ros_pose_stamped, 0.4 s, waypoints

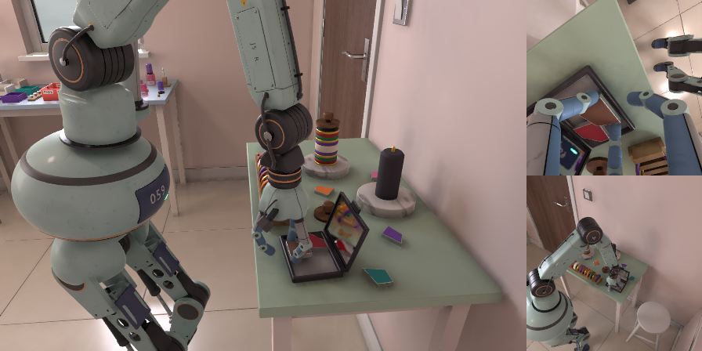R 388 -96 35, 2 1 -100, -75 66 -1, 48, tips 0 -32 147, 24 14 145, -30 19 147. Base. Camera 480 -665 494, -20 86 -46, 98 22 -2
pose: {position: {x: 0.3882, y: -0.0962, z: 0.0347}, orientation: {x: -0.410, y: 0.912, z: 0.001, w: 0.010}}
gripper: {position: 0.0478}
thumb: {thumb_x: 0.0000, thumb_y: -0.0322, thumb_z: 0.1466}
index: {index_x: 0.0242, index_y: 0.0136, index_z: 0.1452}
middle: {middle_x: -0.0302, middle_y: 0.0189, middle_z: 0.1469}
base: {forward: 0.0000, left: 0.0000, turn_left: 0.000}

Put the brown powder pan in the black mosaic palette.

pose: {position: {x: 0.3918, y: -0.0944, z: 0.0286}, orientation: {x: -0.416, y: 0.909, z: 0.000, w: 0.012}}
gripper: {position: 0.0383}
thumb: {thumb_x: 0.0000, thumb_y: -0.0269, thumb_z: 0.1451}
index: {index_x: 0.0240, index_y: 0.0140, index_z: 0.1450}
middle: {middle_x: -0.0249, middle_y: 0.0114, middle_z: 0.1449}
base: {forward: -0.0004, left: 0.0010, turn_left: 0.000}
